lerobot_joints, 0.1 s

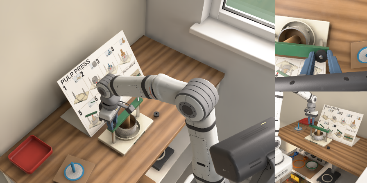R joints 0 11 112 0 59 -13, 502 -3 950, -1 0 -100, -23 97 0, 27. Torso joints 382. Base. Camera -70 598 2061, 40 -54 -74, -80 -60 1
{"j1.pos": 0.4, "j2.pos": 10.5, "j3.pos": 111.5, "j4.pos": -0.1, "j5.pos": 58.6, "j6.pos": -13.4, "grip.pos": 24, "t1.pos": 381.6, "forward.pos": 0.0, "left.pos": 0.0, "turn_left.pos": 0.0}

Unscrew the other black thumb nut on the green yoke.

{"j1.pos": 0.4, "j2.pos": 10.3, "j3.pos": 111.1, "j4.pos": -0.1, "j5.pos": 58.8, "j6.pos": -44.0, "grip.pos": 16, "t1.pos": 381.9, "forward.pos": 0.1, "left.pos": -0.1, "turn_left.pos": 0.0}
